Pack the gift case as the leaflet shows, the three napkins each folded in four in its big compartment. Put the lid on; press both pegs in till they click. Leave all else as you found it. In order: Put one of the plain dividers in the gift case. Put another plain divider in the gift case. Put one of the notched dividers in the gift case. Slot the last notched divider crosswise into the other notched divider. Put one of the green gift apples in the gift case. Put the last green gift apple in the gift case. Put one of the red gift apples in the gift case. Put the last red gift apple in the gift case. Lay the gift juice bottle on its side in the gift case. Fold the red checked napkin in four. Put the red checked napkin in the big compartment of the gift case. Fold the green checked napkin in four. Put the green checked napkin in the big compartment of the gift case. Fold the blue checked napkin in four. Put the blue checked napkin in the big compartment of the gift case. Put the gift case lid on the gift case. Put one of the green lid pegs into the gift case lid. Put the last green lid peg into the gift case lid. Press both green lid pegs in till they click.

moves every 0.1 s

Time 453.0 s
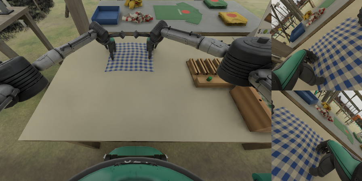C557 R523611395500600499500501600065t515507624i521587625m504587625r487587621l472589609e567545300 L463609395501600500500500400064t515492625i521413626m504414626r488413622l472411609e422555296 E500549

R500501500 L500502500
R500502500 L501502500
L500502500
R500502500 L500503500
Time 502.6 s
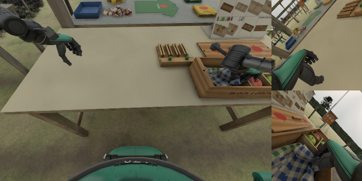C556 R616599333533594501590468531000t514536625i521550625m503549627r487547622l472590609e622539256 L425583351500600500470500405056t515489624i521418625m504418625r487417622l472415609e375544255 E500549

R497504500500500496500
R498504500500500496500
R498504500500500497500
hold
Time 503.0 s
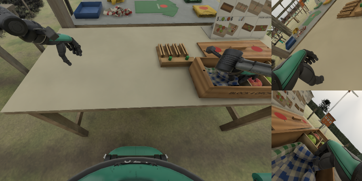C556 R616600333538593501588464531000t514536625i521550625m503549627r487547622l472590609e622540258 L425583351500600500470500405056t515489624i521418625m504418625r487417622l472415609e375544255 E500549

R499501499499500499500
hold
hold
R500500500
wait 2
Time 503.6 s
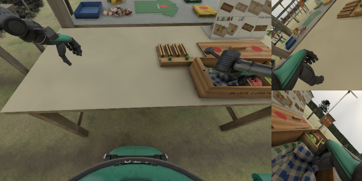C556 R615601333539592500588463531000t514536625i521550625m503549627r487547622l472590609e621540258 L425583351500600500470500405056t515489624i521418625m504418625r487417622l472415609e375544255 E500549

Rt502514495i499493497m501496497r500501500l500496501
Rt502508498i499499499m501502498r499506501l501484503
Rt501502500i499505500m501507499r500508500l499477501
Rt501499500i500506500m500507499r499509499l501479499
Ri500506500m500505500r501506499l501486498
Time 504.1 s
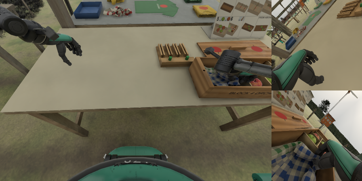C556 R615601333539592500588463531002t514538624i521554625m504555625r487554622l472567611e621540258 L425583351500600500470500405056t515489624i521418625m504418625r487417622l472415609e375544255 E500549

Rt501499500i500503500m500502500r501502500l501492499
Rt500497500i500504500m500503500r501504500l500499499
Rt500499500i500501500m500501500r500502500l500500499
R500500500501500500500t500495500i500505500m500505500r500505500l500505500
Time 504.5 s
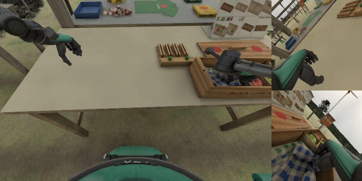C556 R615601333539592500588463531009t515535624i521559625m504559625r488559621l472561609e621540258 L425583351500600500470500405056t515489624i521418625m504418625r487417622l472415609e375544255 E500549

Rt500499500i500501500m500501500r500501500l500501500
R499499500t500494500i500505500m500506500r500506500l500506500
Rt500499500i500501500m500501500r500501500l500501500
R499499501t500494500i500505500m500505500r500505500l500506500
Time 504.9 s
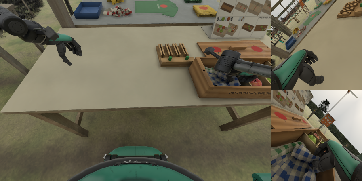C556 R615600333539592501588463531017t515531624i521563625m504563625r488564621l472566609e621540258 L425583351500600500470500405056t515489624i521418625m504418625r487417622l472415609e375544255 E500549

R500499501t500499500i500501500m500501500r500501500l500501500
R500498500t500496500i500504500m500504500r500504500l500504500
R500496500t500499500i500501500m500501500r500501500l500501500
R501493500500501501500t500497500i500502500m500502500r500502500l500502500
